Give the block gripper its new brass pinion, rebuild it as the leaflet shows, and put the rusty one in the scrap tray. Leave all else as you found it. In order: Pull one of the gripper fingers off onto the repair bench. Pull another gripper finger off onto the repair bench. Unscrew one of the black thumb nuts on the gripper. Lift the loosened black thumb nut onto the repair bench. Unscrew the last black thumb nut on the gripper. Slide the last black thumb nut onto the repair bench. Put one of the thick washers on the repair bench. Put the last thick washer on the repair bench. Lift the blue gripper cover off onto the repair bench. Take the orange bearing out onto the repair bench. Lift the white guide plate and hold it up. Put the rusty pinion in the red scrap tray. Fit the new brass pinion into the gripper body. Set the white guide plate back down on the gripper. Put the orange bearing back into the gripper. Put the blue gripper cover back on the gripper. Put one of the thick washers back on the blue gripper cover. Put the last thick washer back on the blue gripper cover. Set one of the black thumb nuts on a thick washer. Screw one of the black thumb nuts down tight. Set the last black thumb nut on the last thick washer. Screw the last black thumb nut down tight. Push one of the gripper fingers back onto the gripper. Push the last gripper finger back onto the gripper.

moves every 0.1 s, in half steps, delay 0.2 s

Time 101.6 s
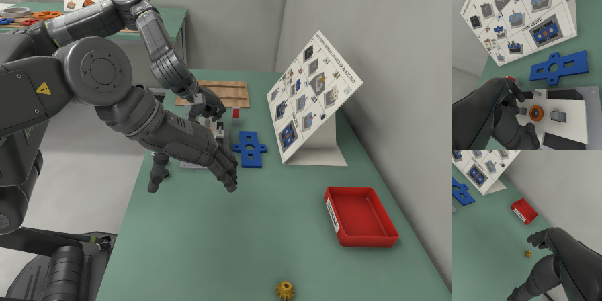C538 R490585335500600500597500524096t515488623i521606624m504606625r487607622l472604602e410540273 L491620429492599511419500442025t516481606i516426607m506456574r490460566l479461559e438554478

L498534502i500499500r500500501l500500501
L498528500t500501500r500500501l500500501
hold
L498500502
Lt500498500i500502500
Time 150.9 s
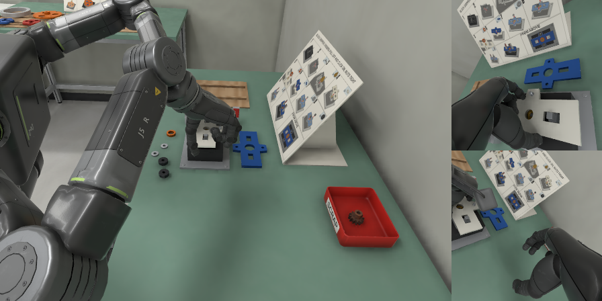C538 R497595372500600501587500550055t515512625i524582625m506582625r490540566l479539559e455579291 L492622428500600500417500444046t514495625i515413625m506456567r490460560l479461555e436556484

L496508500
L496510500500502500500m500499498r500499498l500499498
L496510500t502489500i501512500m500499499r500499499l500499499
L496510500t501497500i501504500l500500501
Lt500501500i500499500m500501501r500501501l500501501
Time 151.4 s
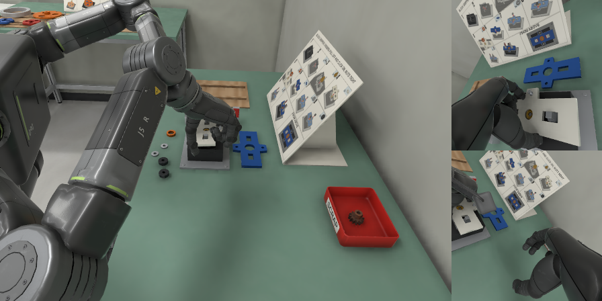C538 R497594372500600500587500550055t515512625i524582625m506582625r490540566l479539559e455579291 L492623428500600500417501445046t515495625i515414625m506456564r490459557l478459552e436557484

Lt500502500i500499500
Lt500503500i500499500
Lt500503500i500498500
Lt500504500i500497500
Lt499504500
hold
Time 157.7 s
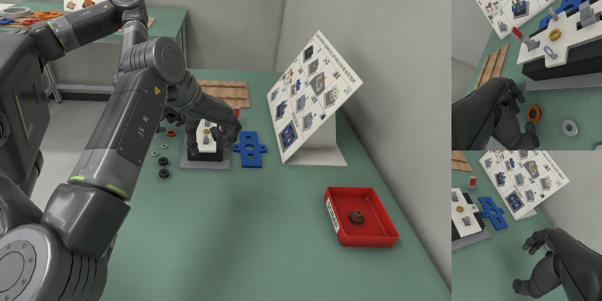C538 R497594372500600500587500550055t515512625i524582625m506582625r490540566l479539559e455579291 L462638446492599511419500442024t517480606i517427607m506456574r490459566l479461560e429560498

L498514500
hold
hold
Lt500496500i500504501
hold
Li500504501
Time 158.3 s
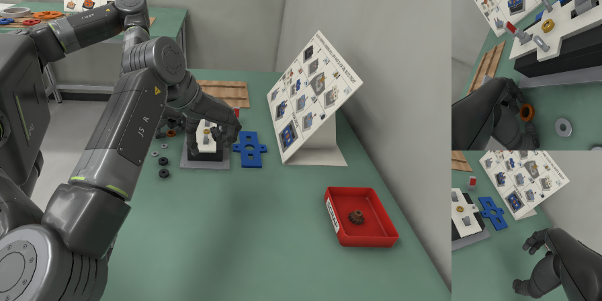C538 R497594372500600500587500550055t515512625i524582625m506582625r490540566l479539559e455579291 L462642446492599511419500442025t517480606i517426607m506456574r490459566l479461560e431563497

Lt500497500i500505500
Li501505500
Lt501497500i501505500
Lt500501500i500500501
Lt500499499i500502499m500501499r500500499l500500499
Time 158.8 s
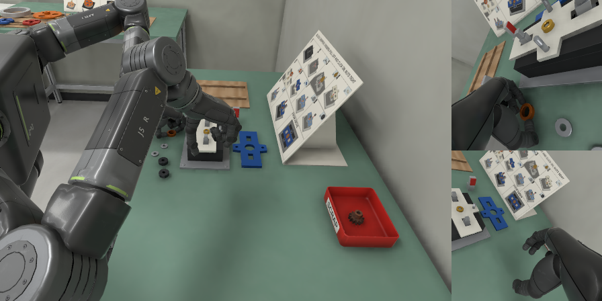C538 R497594372500600500587500550055t515512625i524582625m506582625r490540566l479539559e455579291 L462642446492599511419500442017t517476606i517432607m506456574r490459566l479461560e431563497

Lt500496498i500504498m500500497r500500497l500500497
Lt501495498
Lt501494499i501506499m500500497r499500497
L498498502m500500497r499500497l501500498
Lm500500497l501500498
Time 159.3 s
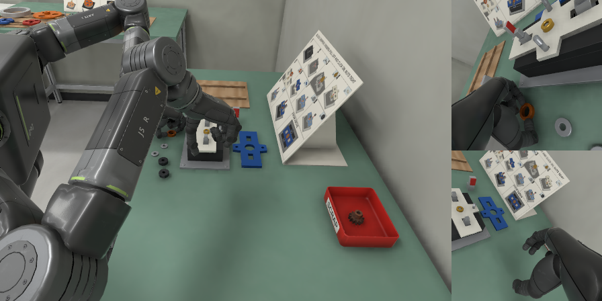C538 R497595372500600500587500550055t515512625i524582625m506582625r490540566l479539559e455579291 L462642446492599511419500442015t517474606i517434607m506456572r491459563l479461557e431563497

Lt500494498i501506498m500500497r500500497l501499498
Lm500500497l500500498
L498498502m500500497r500499497l500500498
L498492502
L498480500m500500497r500499498l500499498
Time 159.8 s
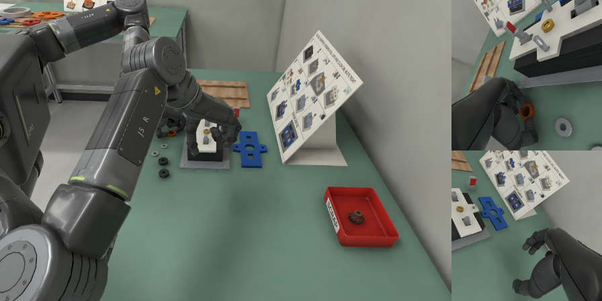C538 R497594372500600500587500550055t515512625i524582625m506582625r490540566l479539559e455579291 L462642446492599511419500442014t517474606i518434607m506456567r490460559l479460554e431563497

L498458500
L502436498
L515414492t500495498m500499499r500499499l500499499e488452497
L530402482e490446485
L556414467e506456467
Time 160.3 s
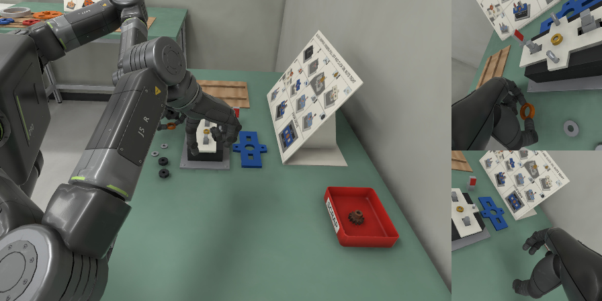C538 R497594372500600500587500550055t515512625i524582625m506582625r490540566l479539559e455579291 L463633446492599511419500442014t517474606i518434607m506456563r490459557l478459552e429559498

L575444455e526480447
L594470446e540498431
Re500496500 L596492446e545508426
L581508454
L556518467
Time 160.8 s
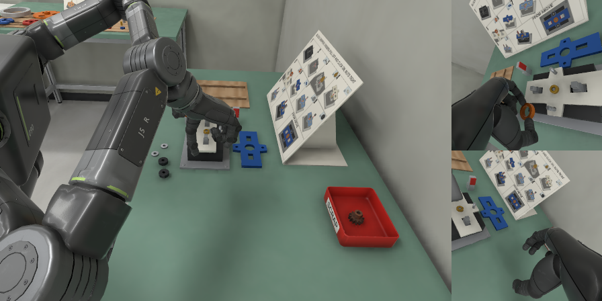C538 R497595372500600500587500550055t515512625i524582625m506582625r490540566l479539559e456579291 L481617435491599511419500442014t517474607i518434607m506455563r490458556l478459551e432551488

L530514484500500498500
L510506497
hold
L496500500500500498500
hold
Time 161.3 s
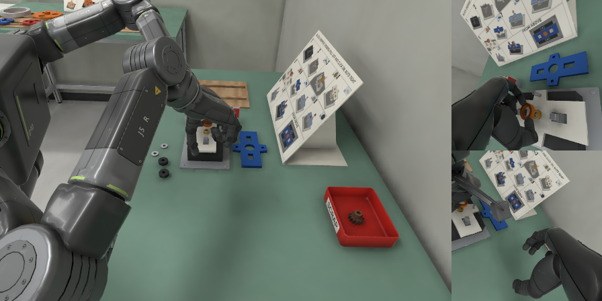C538 R497594372500600500587500550055t515512625i524582625m506582625r490540566l479539559e455578291 L492620429491599512419500441014t517474607i518434607m506455563r490458556l478459551e438554477

hold
L498498502
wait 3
L496500502
L494504503502500500500
L494510503
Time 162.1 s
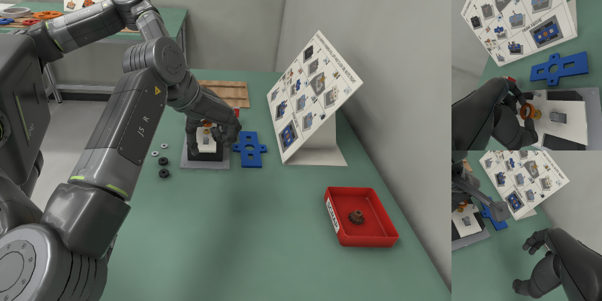C538 R497594372500600500587500550055t515512625i524582625m506582625r490540566l479539559e455578291 L492620429492599512419500441014t517474607i518434607m506455563r490458556l478459551e438554477

L496516502
L498520502
L498520502
L498520500
L496518500t500496498i501505498r500499500
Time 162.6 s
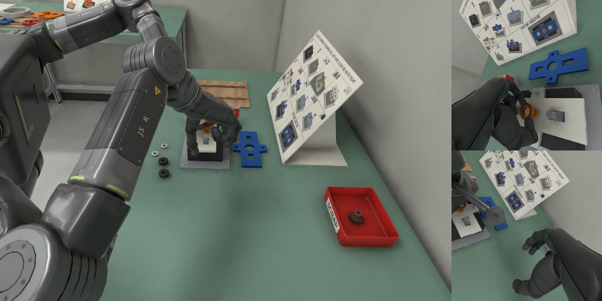C538 R497594372500600500587500550055t515512625i524582625m506582625r490540566l479539559e455578291 L491624430492599513419501441014t517474607i518434607m506455563r490458556l478459551e439556477

L496512500t500499500i500502500
Lt500501500i500499500r500501500
L498500502t500502500i500499500r500501500
Lt500502500i500498500
Lt500503500i500498500
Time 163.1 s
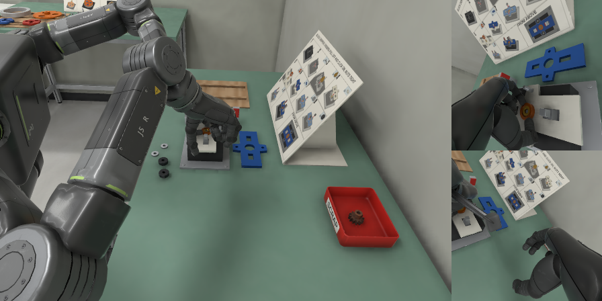C538 R497594372500600500587500550055t515512625i524582625m506582625r490540566l479539559e455578291 L491627430492599512419501441015t517474607i517433608m506455563r490457556l478459551e440558477

Lt499506500i499493500m500500502r500500501l500501501
Lt499506500i499493500m500501505r500502503l501502503
Lt499506500i498493501m500502507r500501506l501502505
Li499495501m500501507l500501503
Lt501502500m500500506r500500503l500500502
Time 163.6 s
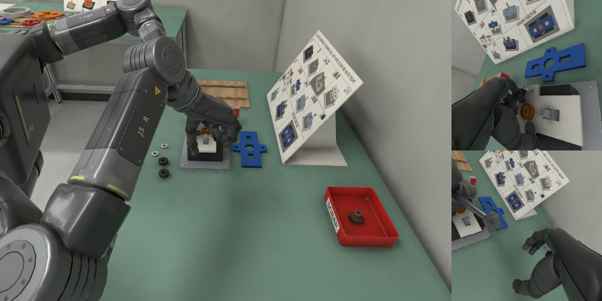C538 R497594372500600500587500550055t515512625i524582625m506582625r490540566l479539559e455578291 L491628430492599512419501441025t516481606i517427607m506456566r490459558l478460553e440558477

Lt500499500i500500501m500500504r500500505l500500504
Lt500496500i500504500m500500501r500500503l501500503
Lt500493499i501507499m500500497r499499499l501499499
Lr500500497
Lt501495499i501505499m500500497r500500497
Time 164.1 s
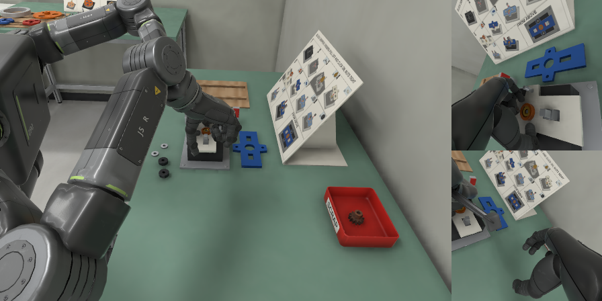C538 R497594372500600500587500550055t515512625i524582625m506582625r490540566l479539559e455578291 L491628430492599513419501441024t516481606i517426607m506457573r490460565l479461558e440558477

Lt501498500i500501500m500500497r500500497l500500498
L498492500t500501500i499498501m500500497l500500498
L502472502t500502501r500499498
L512448501t500504501i500496501m500500501r500499500l500500501e493472495
L538436501496500497500t500504501i499496501m500500506r500501503l500501503
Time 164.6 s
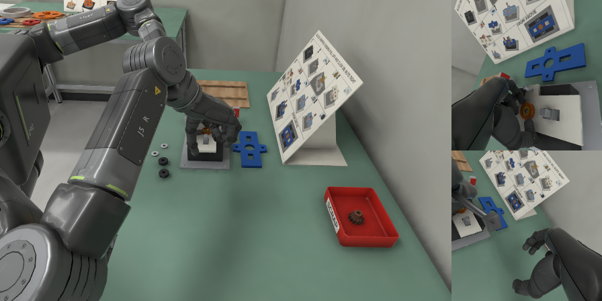C538 R497594372500600500587500550055t515512625i524582625m506582625r490540566l479539559e455578291 L491627430492599512419501441018t517476606i517430607m506457568r490459560l479460554e440558477

L564440498493502495500t500503500r500501503
L575462501491504495500m500500505
L567482502491504495500r500500502l500500502
L538494501r500500502
Lr500500502
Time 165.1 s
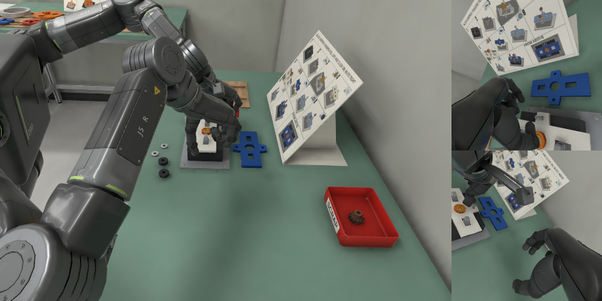C538 R497594372500600500587500550055t515512625i524582625m506582625r490540566l479539559e455578291 L505615429494600508418500443024t517480606i516426608m506457574r490460563l478461557e439554475

Lr500500502l501500502
L496498502
hold
Lt500501501i500499502
Lt501505509i499493510
Lt503514516i498481516
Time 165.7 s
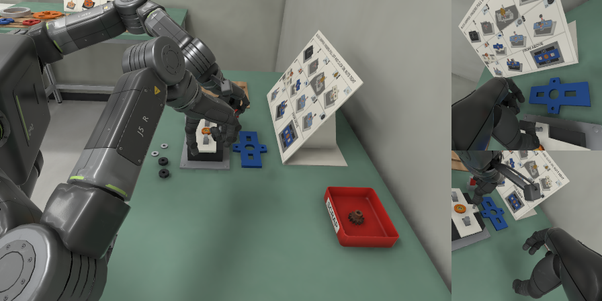C538 R497594372500600500587500550055t515512625i524582625m506582625r490540566l479539559e455578291 L508615429496600507418500443024t517480606i516426608m506457574r490460566l479461560e440556474

Lt499525516i499474513
Lt497525508
Lt498517501
Lt499507499i501496500
Lt499504499i500497499
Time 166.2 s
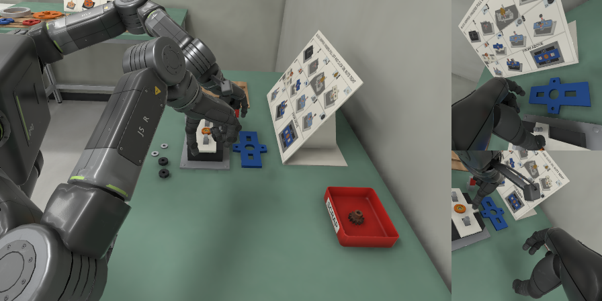C538 R497594372500600500587500550055t515512625i524582625m506582625r490540566l479539559e455578291 L508615429496600507418500443061t517504625i515399625m506457574r490460566l479461560e440556474

hold
hold
L526500501498500498500t500494502i500504501
L556508499494502497500t500488501i500505500e513516472
L574534499494502497500i500503500
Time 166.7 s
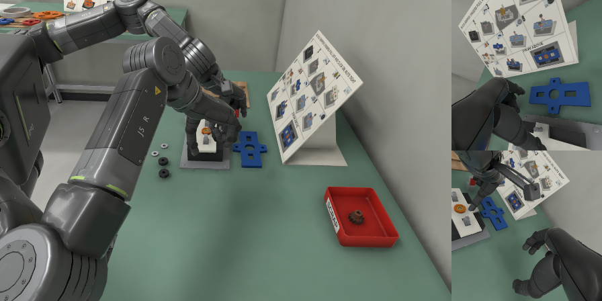C538 R497594372500600500587500550055t515512625i524582625m506582625r490540566l479539559e455578291 L508615429496600507418500443070t515512623i515398625m506457574r490460566l479461560e440556474

L574558499493502495500t500496500i500499499
L550572500493502495500t500498500
L522568501495502495500i500496498
L504544502t500499500i500493498
L498516502t500495500i500497499m500500499r500500499l500500499
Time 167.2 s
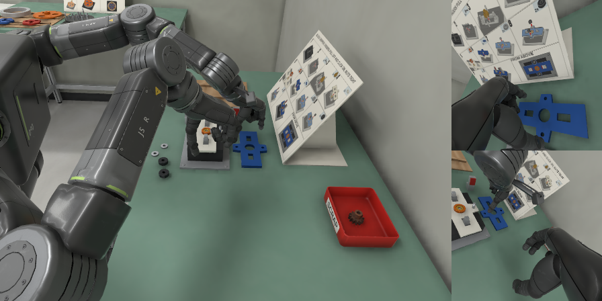C538 R497595372500600500587500550055t515512625i524582625m506582625r490540566l479539559e455578291 L524625429498600501417499444055t515502624i515407627m506457574r490460566l479461560e444565466

Lt500499500i500493498m500499500r499500500
Li500497499
Lt500502500i500496498
hold
Li500496498m500501500
Li500496498r501500500
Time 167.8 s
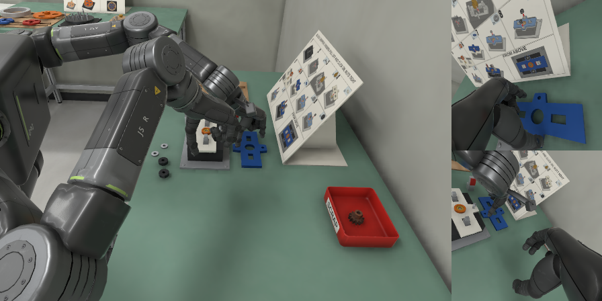C538 R497594372500600500587500550055t515512625i524582625m506582625r490540566l479539559e455578291 L525631429500600501417500445053t515499625i515407627m506456574r490460566l479461559e445569467

Lt500499500i500493498
Lt500494500i500498499m500500499r500500499
Lt500490501i500503501m500500497r500500497l500500497
Lt500501500i500495499m500499500r500500501l500500501
Li500495498m500500501r500500501l500500501
hold
Li500500499
L498506500498500500500i500503500
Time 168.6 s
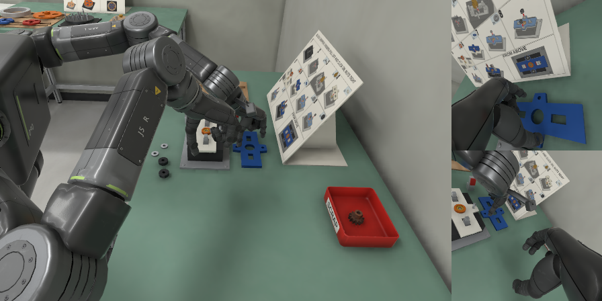C538 R497594372500600500587500550055t515512625i524582625m506582625r490540566l479539559e455578291 L525631429500600501417500445052t515497625i515404627m506456574r490460566l479461559e445569467

L498518498498502498500t500497500
L496530500t500501500i500499500
L496534500t500499500i499500500
L498526502t500502500i500501500e501510494
hold
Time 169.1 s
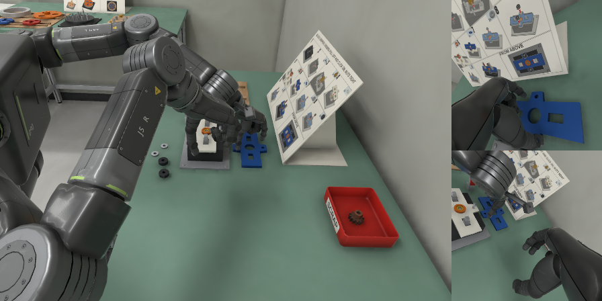C538 R497594372500600500587500550055t515512625i524582625m506582625r490540566l479539559e455578291 L525634428500600500416500445052t515498625i515406626m506457574r490460566l479461559e445571467

Li500499500
Lt500495500i500502500
Lt500490500i500508501m500500497r500500497l500500498
Lt500486500i500513501l501500497
Lt500487500i501512501m500500497r500500497
